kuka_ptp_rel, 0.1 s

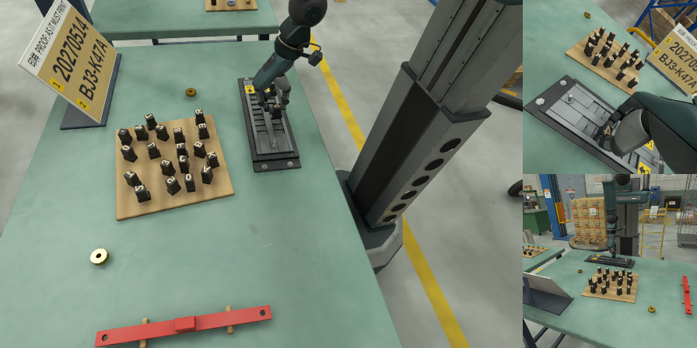R joints 2 67 124 -29 9, 409 8 67, -29 10 -95, 94 -16 -31, 7, tips 16 32 124, 16 63 125, 6 45 63. Torso joints 930. Base. Camera 608 551 555, -18 -57 -80, -97 25 4

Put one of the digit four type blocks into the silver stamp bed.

PTP_REL {A1 0.05, A2 0.54, A3 -0.48, A4 -0.05, A5 -0.04}
GRIP(0.0)
